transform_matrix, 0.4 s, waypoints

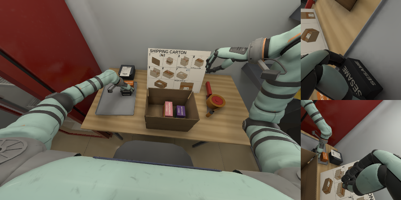R 395 -188 387, 15 21 -97, 55 79 26, 0, tips 10 35 104, 18 41 105, 3 42 105. L 536 234 26, 19 22 -96, -15 97 19, 69, tips 13 3 105, 18 -78 105, 4 -79 105. Base. Camera 72 7 645, 54 5 -84, 9 -100 0
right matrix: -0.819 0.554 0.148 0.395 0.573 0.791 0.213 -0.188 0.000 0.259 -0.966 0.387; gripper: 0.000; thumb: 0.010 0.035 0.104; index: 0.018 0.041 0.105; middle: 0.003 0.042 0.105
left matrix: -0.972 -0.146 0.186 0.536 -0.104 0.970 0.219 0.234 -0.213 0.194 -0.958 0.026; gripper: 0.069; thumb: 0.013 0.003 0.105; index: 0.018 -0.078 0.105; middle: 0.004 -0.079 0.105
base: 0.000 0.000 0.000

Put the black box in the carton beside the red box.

right matrix: -0.819 0.554 0.148 0.396 0.573 0.791 0.213 -0.189 0.001 0.259 -0.966 0.387; thumb: 0.010 0.036 0.103; index: 0.018 0.039 0.105; middle: 0.004 0.041 0.104
left matrix: -0.971 -0.150 0.184 0.536 -0.108 0.969 0.221 0.234 -0.212 0.194 -0.958 0.047; gripper: 0.053; thumb: 0.013 -0.013 0.106; index: 0.018 -0.066 0.106; middle: 0.004 -0.072 0.105
